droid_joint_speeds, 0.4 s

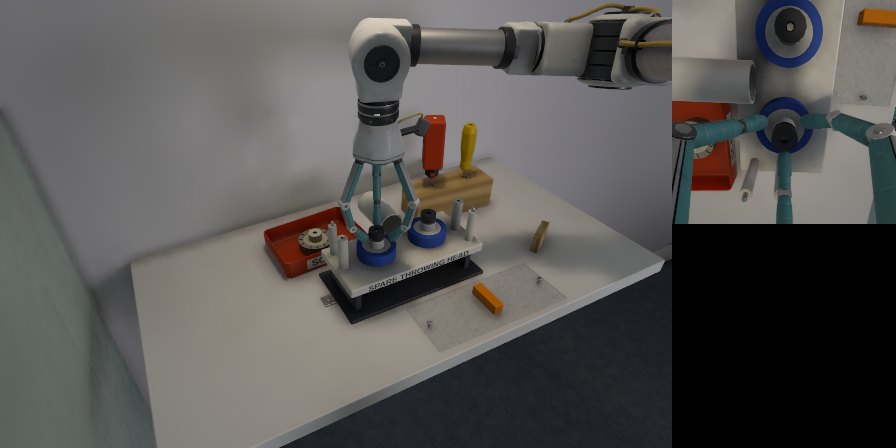R joints 34 73 -33 104 -104 95 95, 428 -399 123, -1 0 -100, -31 95 0, 40, tips 0 -26 200, 23 13 200, -23 14 199. Torso joints 439. Base. Camera 260 207 586, 31 -75 -58, -94 -35 -4

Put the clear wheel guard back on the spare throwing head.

[-0.23, 0.38, 0.02, 0.31, 0.22, -0.27, -0.67, 0.52, 0.000, -0.051, 0.000, 0.044, 0.025, 0.000, -0.045, 0.025, 0.000, 0.000, 0.000, 0.000, 0.000]
